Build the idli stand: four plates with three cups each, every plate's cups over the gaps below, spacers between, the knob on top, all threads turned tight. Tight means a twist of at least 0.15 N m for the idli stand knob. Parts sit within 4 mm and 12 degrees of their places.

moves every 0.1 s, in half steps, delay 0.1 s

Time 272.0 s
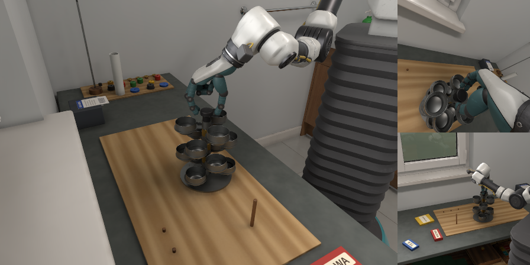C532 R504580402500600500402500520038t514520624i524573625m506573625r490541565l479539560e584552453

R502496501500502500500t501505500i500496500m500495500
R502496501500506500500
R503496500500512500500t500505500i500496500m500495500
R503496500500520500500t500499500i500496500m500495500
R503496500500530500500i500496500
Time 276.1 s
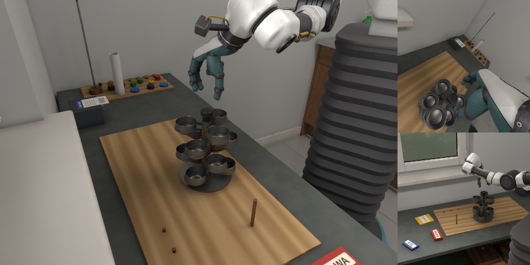C532 R504566402500600500438500579055t515512624i524582625m506581625r490540566l478539559e577527439

R503476502
hold
hold
hold
hold
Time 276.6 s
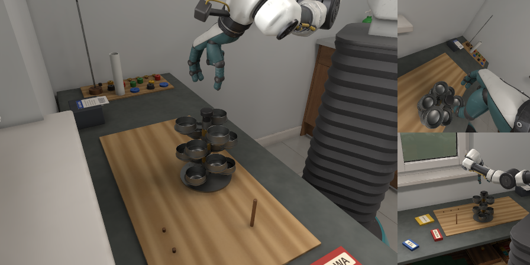C532 R504561402500600500438500579055t515512624i524582625m506581625r490540566l478539559e576526439

hold
hold
hold
hold
hold
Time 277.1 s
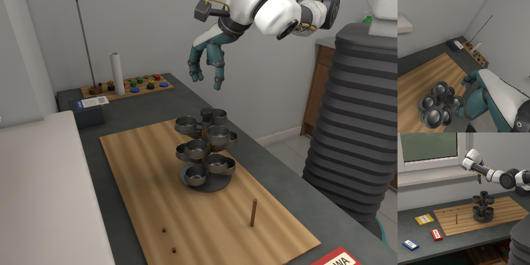C532 R504561402500600500438500579055t515512624i524582625m506581625r490540566l478539559e576526439

done
